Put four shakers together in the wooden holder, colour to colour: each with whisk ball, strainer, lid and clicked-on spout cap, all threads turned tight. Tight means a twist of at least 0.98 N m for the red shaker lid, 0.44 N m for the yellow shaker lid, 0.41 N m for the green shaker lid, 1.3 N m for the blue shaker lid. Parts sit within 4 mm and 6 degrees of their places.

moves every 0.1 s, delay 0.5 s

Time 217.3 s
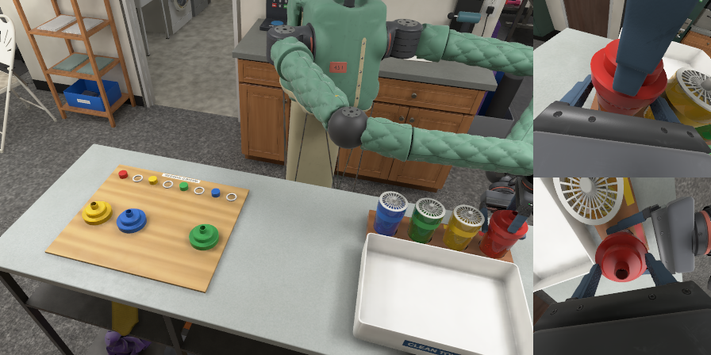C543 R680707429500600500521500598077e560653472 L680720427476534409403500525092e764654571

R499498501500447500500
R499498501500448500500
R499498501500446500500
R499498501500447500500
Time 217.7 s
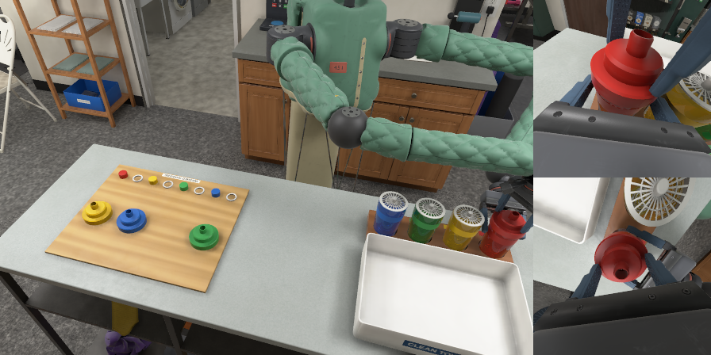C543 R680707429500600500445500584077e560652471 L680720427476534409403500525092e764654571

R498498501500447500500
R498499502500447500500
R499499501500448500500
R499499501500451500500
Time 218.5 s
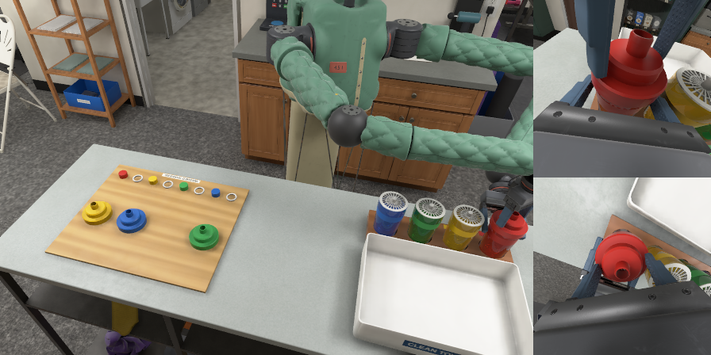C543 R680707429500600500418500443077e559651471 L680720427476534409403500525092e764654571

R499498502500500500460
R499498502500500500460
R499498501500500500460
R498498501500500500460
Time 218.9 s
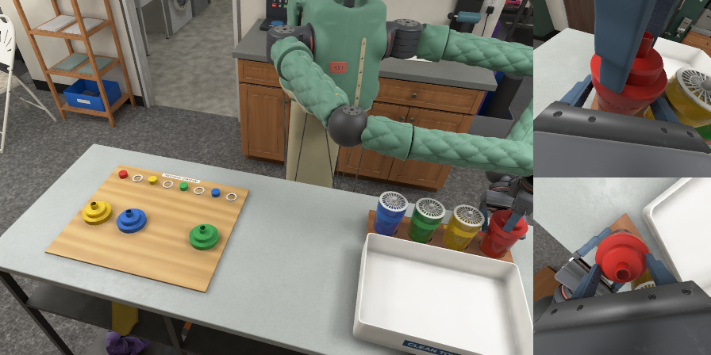C543 R680707429500600500437500422077e559651471 L680720427476534409403500525092e764654571

R498499501500500500490
R499503501500500500490
R499507501500500500490
R499508501
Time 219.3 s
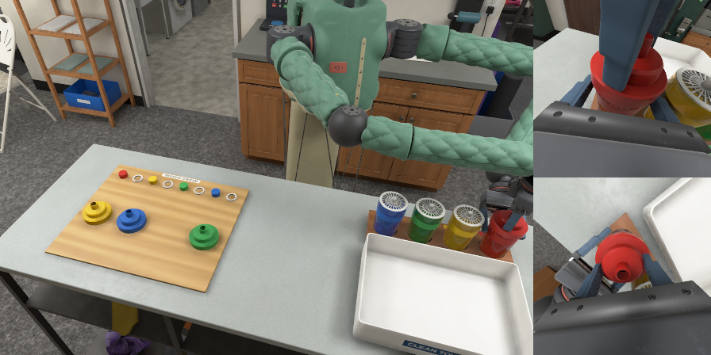C543 R680707429500600500437500422065e560651471 L680720427476534409403500525092e764654571

hold
hold
hold
hold
hold
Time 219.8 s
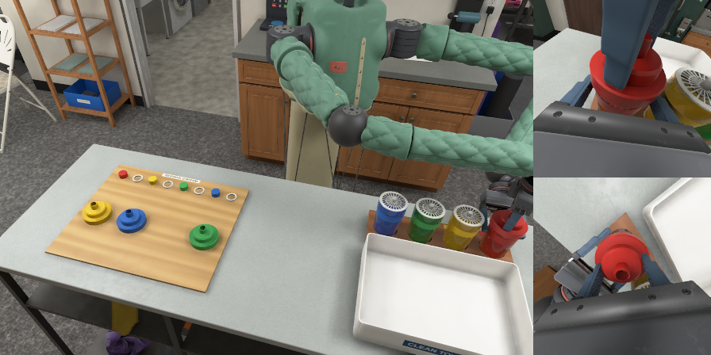C543 R680707429500600500437500422065e560652472 L680720427476534409403500525092e763654571

R499508502499521500500
R499508502499542500500
R499508501500549500500
R499508501500549500500
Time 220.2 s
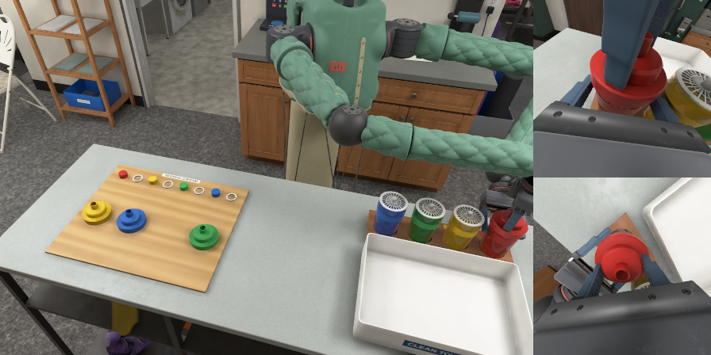C543 R680707429500600501437500422065e560652472 L680720427476534409403500525092e763654571

R499508502499550500500
R498508502500550500500 L499498500500500500460
R498508501500551500500e511513503 L499498500500500500460
R499508501500549501500 L499498501500500500460
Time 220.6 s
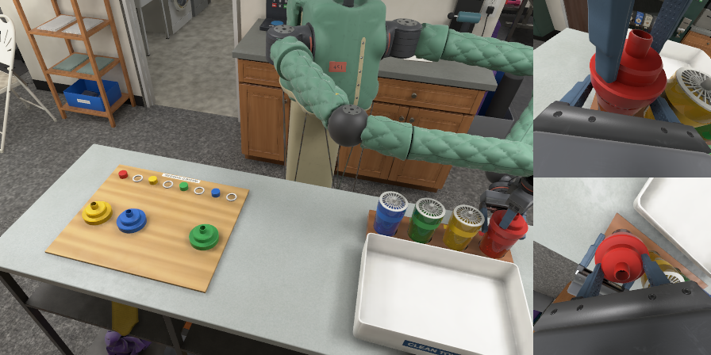C543 R680707429500600500408500461065e560652472 L680720427476534409403500525092e763654571

R499508502500550500500 L499498501500500500460
R498508502500551500500 L499498501500500500490
R498508501500550500500 L499498501500499500490
R498508502501551500500 L499498501500499500490
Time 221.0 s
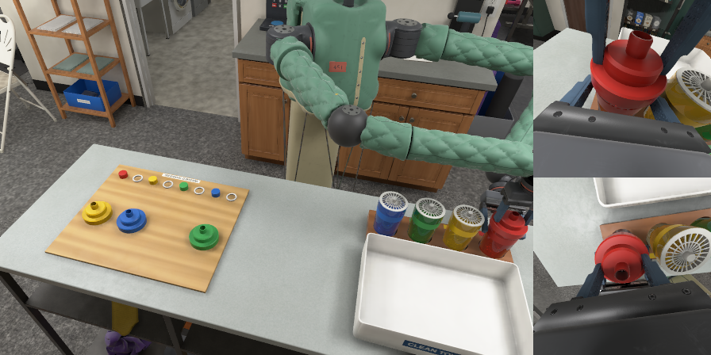C543 R680707429500600500406500534065e560653472 L680720427476534409403500525084e763654571

R498508502501550500500
R498508502501550500500
R499508502501550500500
R499508502501550500500
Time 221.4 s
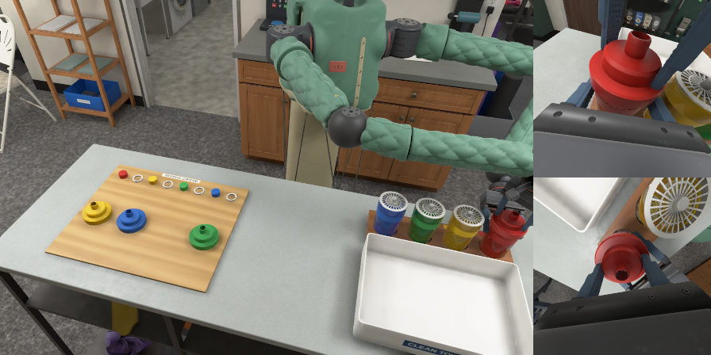C543 R680708429500600499454501589065e560653472 L680720427476534409403500525082e763654571

R498508502500549500500
R498508502500550499500
R498508502501551499500
R499508502501550499500
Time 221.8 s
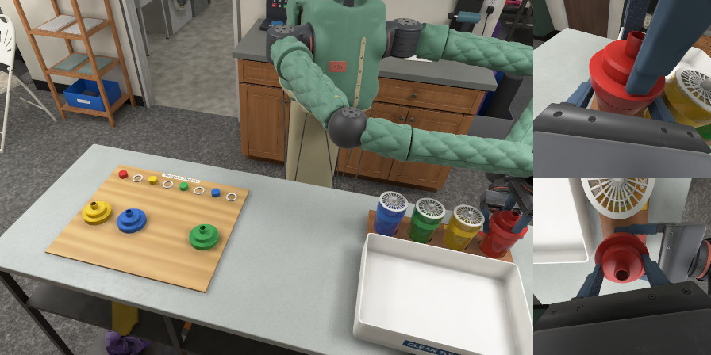C543 R680708429500600499528501596065e560653472 L680720427476534409403500525082e763654571

R499508502500550499500
R499508502500548499500e510515503
R499510502500538499500
R499511502500525499500
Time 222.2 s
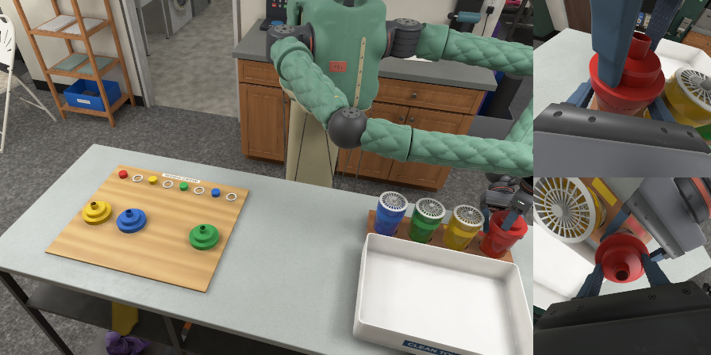C543 R680708429500600500585501552065e560654472 L680720427476534409403500525082e763654571

R499512502500519499500
R499512502500518499500
R499512501500518499500
R499512501500518499500
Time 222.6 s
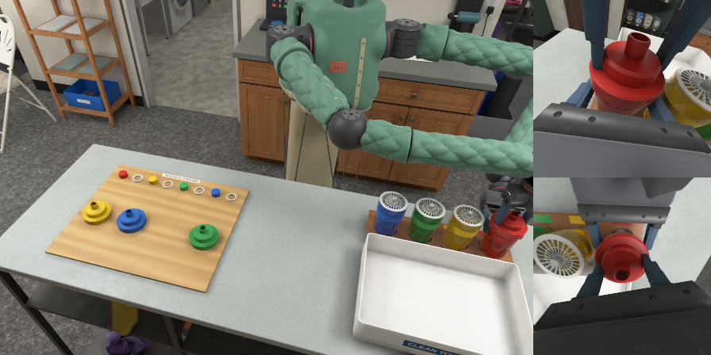C543 R680708429499600500599501489065e561656472 L680720427476534409403500525082e763654571

R499512501500514499500 L500498500500498500500
R499511501
R499511501500506500500
hold
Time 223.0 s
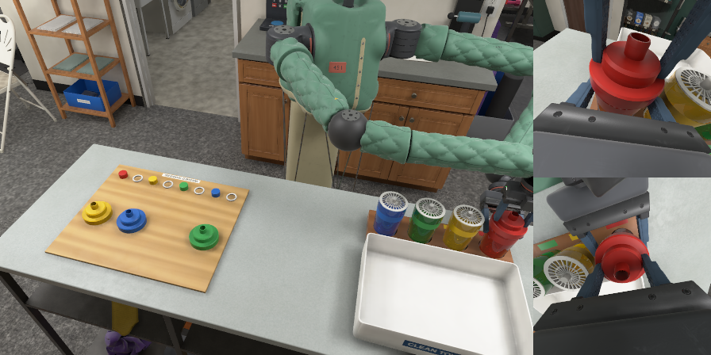C543 R680708429499600500594500465065e561656472 L680720427475534409404500527082e763654571

R498510501 L500498500500496500510
R498505501500504500500
R498499501500503500512
R498498501500500500500
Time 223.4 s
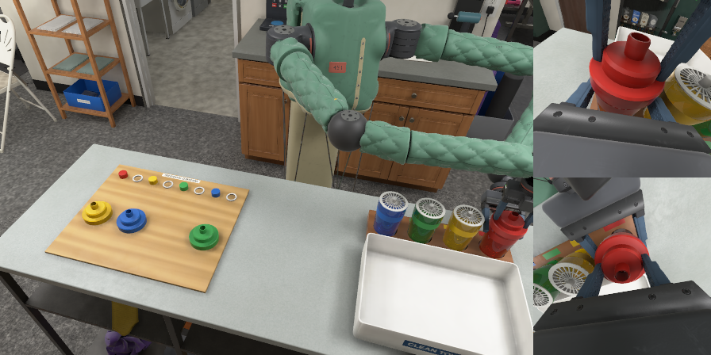C543 R680708429500600500591500457065e561656472 L680720427473534410404500528081e764654571

hold
hold
R498496503
R498488502
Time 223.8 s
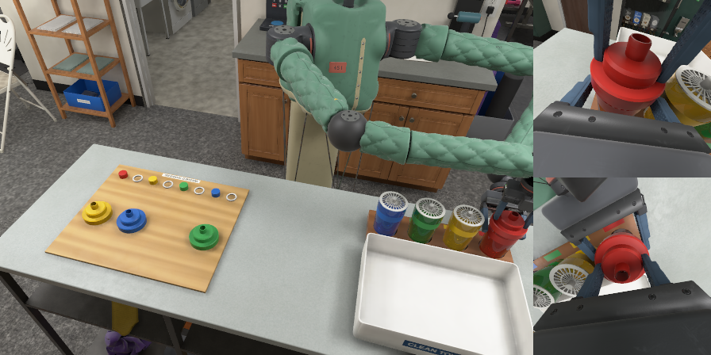C543 R681708429500600500589500455065e560656472 L681720427475534409403500526091e763654571

R497478502
R489471504
R478468507500500500474
R464473510500498500500
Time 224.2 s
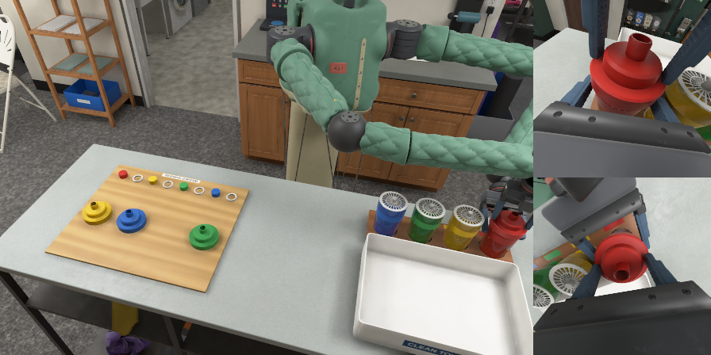C543 R680708429500600500590500455077e560656472 L680720427476534409403500525091e764654571

R454483513501496500500
R448494514501496500500
R449501515500496500500
R449504516501495500500
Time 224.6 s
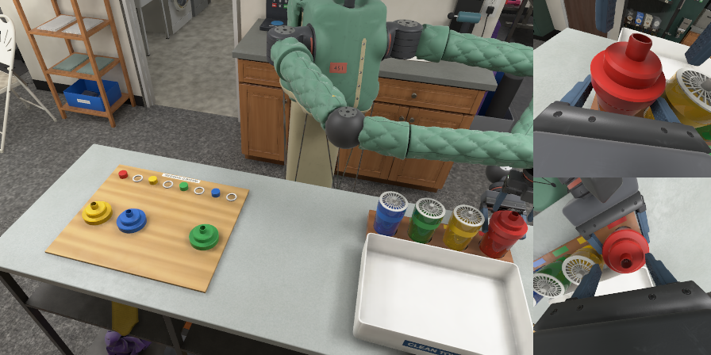C543 R676697430500600499589500455069e554650470 L681720427476534409403500525091e763654571

R449505516501495500500
R448505515501495501500
R447505515501495501500
R447505515501495500500
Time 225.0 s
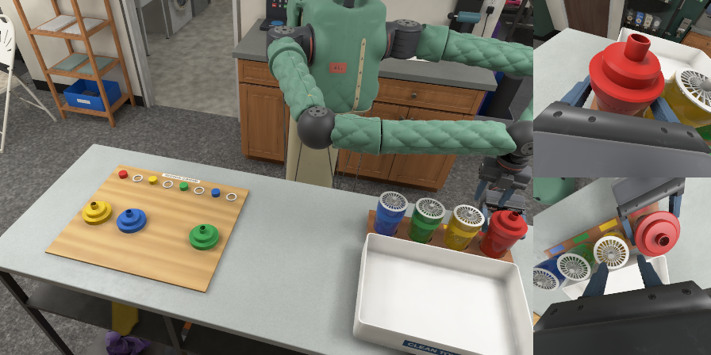C543 R655693436500600499592499461051e532650466 L680720427476534409403500525091e764654571

R448505515500495500500
R447505516500495500500
R448505516501495500500
R448505515501495501500 L499499501
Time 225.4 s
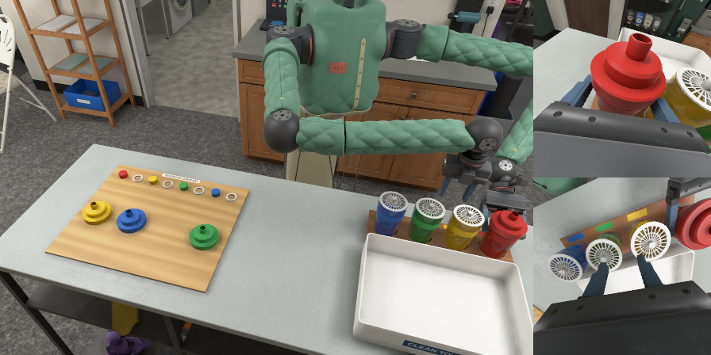C543 R633695442500600500595500468051e508653465 L680720427476534409403500525091e764654571

R448505515500495501500
R448505515500496500500
R449505515501496500500
R448505515501495500500
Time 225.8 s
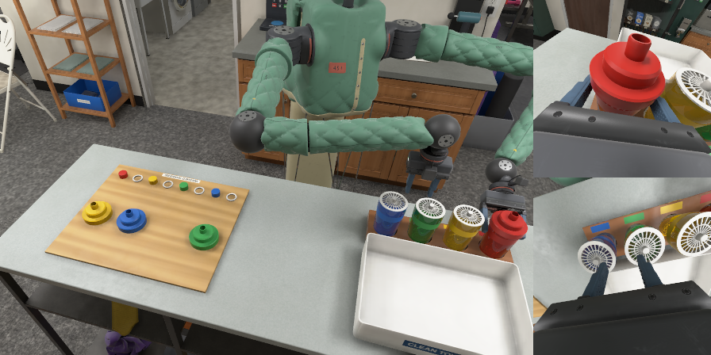C543 R611698449501600500597499475051e486655469 L680720427476534409403500525091e764654571

R448504515500495500500
R447504515500495500500
R448504515501495501500e457500526
R448505515501495501500
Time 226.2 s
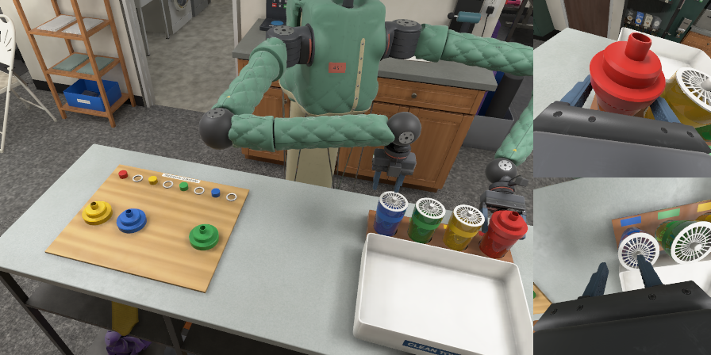C543 R588700455500600500598500481051e464657477 L680720427476534409403500525091e764655571

R448505515500495500500
R448505515500496500500
R448504515500496500500
R448504515500495500500
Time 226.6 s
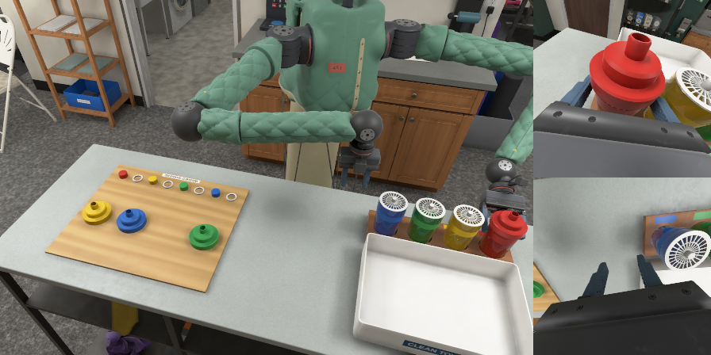C543 R566703462500600500599500489051e443658488 L680720427476534409403500525091e764655572

R449504515500495500500e463498541
R450504514501495501500e465497541
R449505515501496501500e468497543
R449505515500496500500e470497546
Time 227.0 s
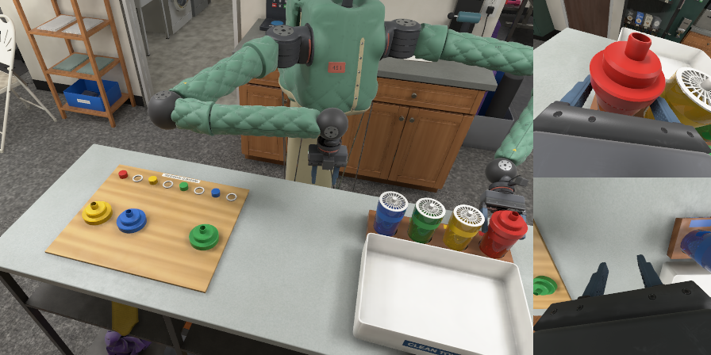C543 R543705468500600500600500496051e423659505 L680720427476534409403500525091e764655571

R449503515500495500500e470495549
R448504515500495500500e475495549
R450504515500495500500
R449505515500495501500
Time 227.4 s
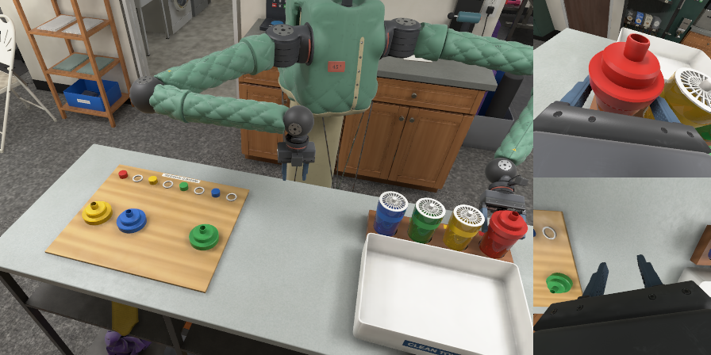C543 R521708474500600500600500503051e406657526 L680721427476534409403500525091e764655571

R450504515500496501500
R449504515500496500500
R450504515500495500500
R450504515500495500500e490494546
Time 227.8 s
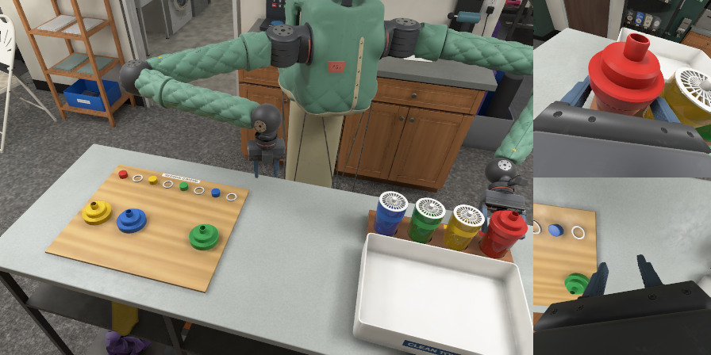C543 R499710481501600500599499511051e393654550 L680720427476534409403500525091e763654571

R450504515500495500500e494495544
R451504515500495501500e495495542
R451504515500496501500
R450504515500496500500
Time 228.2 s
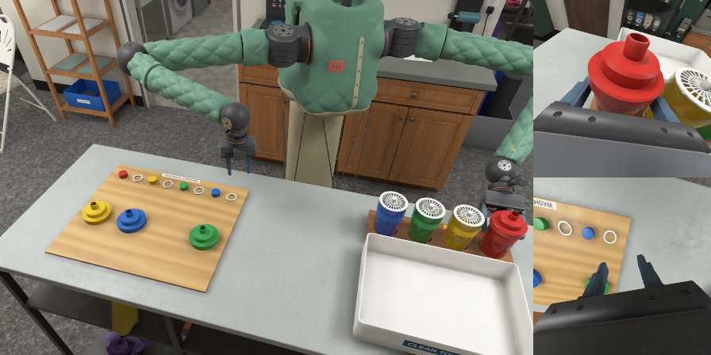C543 R476713487500600500598500518051e385649575 L680720427476534409403500525091e763655571

R450503515500495500500
R451503515500495501500
R450504516500495501500e502494533
R449504515499496500500e504496529
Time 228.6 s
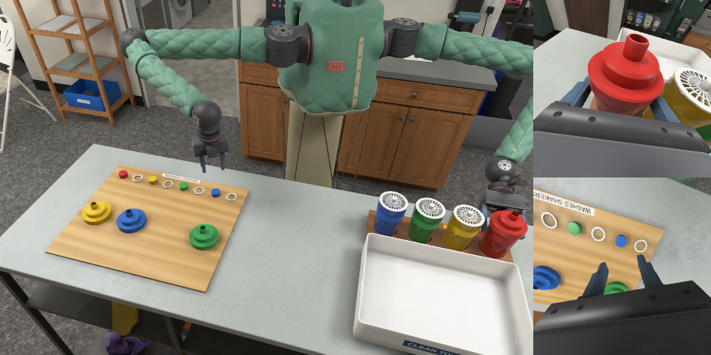C543 R454715493500600500597500525051e383646597 L680720427476534409403500525091e763655571

R450503515500496500500e504495524
R450503515500495501500e504495521
R450504515500495501500e503497521
R451504515500495500500e503499518
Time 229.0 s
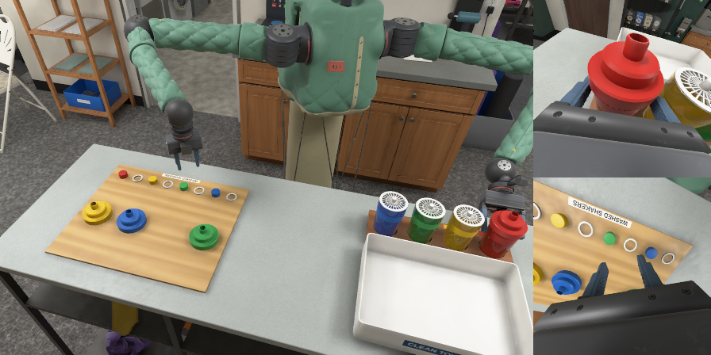C543 R431717500500600500595500532051e384642615 L680720427476534409403500525091e763655571

R451504515500496500500e503498514
R450505515500496501500
R450504515499495501500
R451507515500495501500e502499508
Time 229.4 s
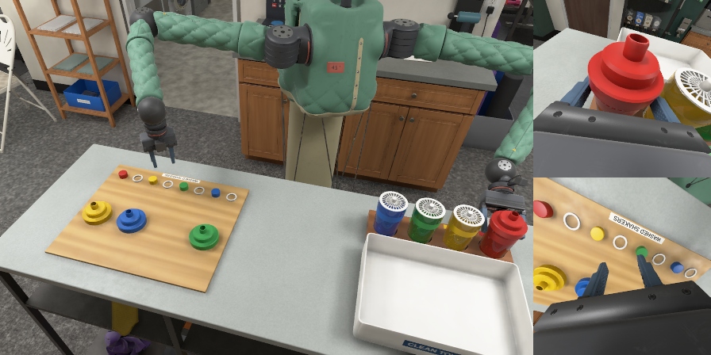C543 R409720506500600500592500539051e386640628 L680720427476534409403500525091e763655571

R454510515500496500500e501502504
R461515512500497500500e499504498
R473518509e498503494
R484517505e498503494
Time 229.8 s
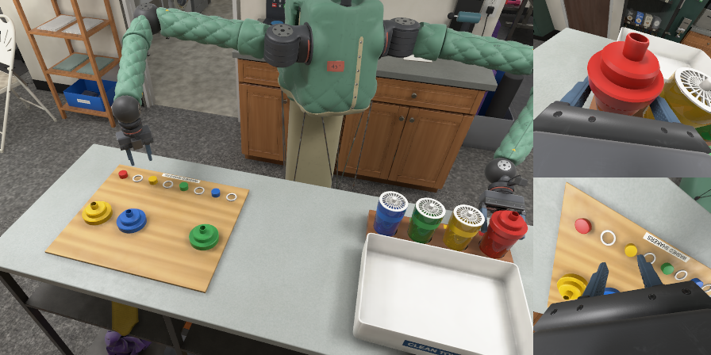C543 R387723512500600500589500545051e388638636 L680720427476534409403500525091e763655571

R494513503
R499505502
R501500501
R501498501
